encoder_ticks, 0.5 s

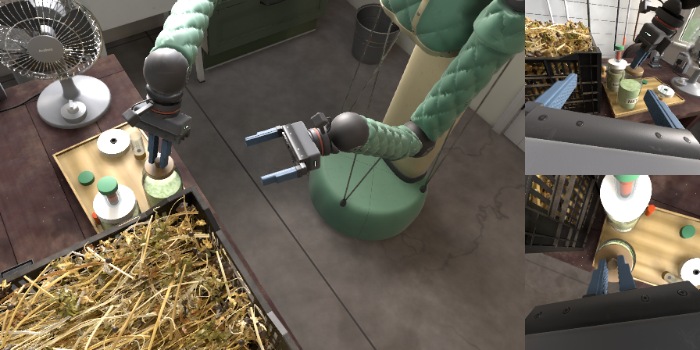R joints 72 9 -71 72 -120 78 19, 948 159 986, 29 24 -93, 63 -78 0, 17. L joints 6 -3 9 127 21 -53 152, 758 270 1021, 98 -14 -13, -16 -98 -14, 110. Torso joints 729. Base. Camera 1039 751 1771, -30 -48 -82, -89 44 6
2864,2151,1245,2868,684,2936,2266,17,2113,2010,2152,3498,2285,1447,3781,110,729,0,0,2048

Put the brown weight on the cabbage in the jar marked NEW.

2839,2148,1228,2852,663,2900,2262,9,2112,2010,2152,3498,2285,1447,3781,110,729,0,0,2048
